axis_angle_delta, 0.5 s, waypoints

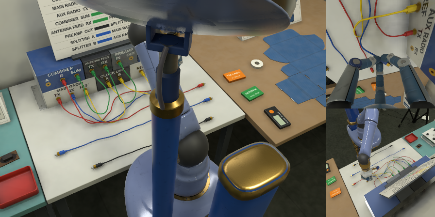R 538 -222 102, 10 -11 -99, 73 -67 15, 4, tips 0 -9 144, 10 3 146, -10 3 145. Base. Camera -390 350 1024, 59 -34 -73, -49 -87 2

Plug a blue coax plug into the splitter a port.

position: 2.9 6.1 2.4; rotation: 0.06 0.08 1.00 26.4; gripper: 0.0; thumb: 0.0 0.7 -0.4; index: -1.5 -0.6 -0.9; middle: 1.5 -0.6 -0.9
base: 0.0 0.0 0.0
